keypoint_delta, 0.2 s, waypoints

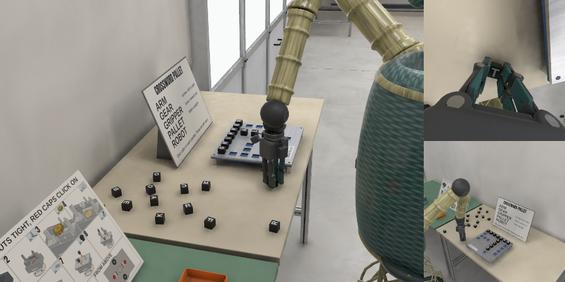R 168 802 1361, 0 100 -1, 82 1 57, 24. Base. Camera 833, -2 43 90, 100 4 0

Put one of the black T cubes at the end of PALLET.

R500488499521501515481500487
